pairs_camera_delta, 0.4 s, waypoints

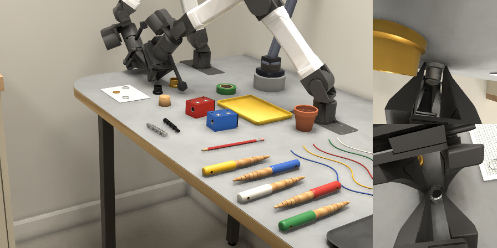R -114 -180 1821, 36 88 -31, -84 17 -51, 20. L -105 -149 1817, -43 37 83, -84 18 -51, 30. Camera 544, 3 -93 -37

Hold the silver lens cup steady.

R: position x=+1 y=+3 z=+0 rotation rx=-0.2 ry=+0.2 rz=-0.3 grip=-2 | L: rotation rx=+0.0 ry=+0.0 rz=-0.1 grip=-3
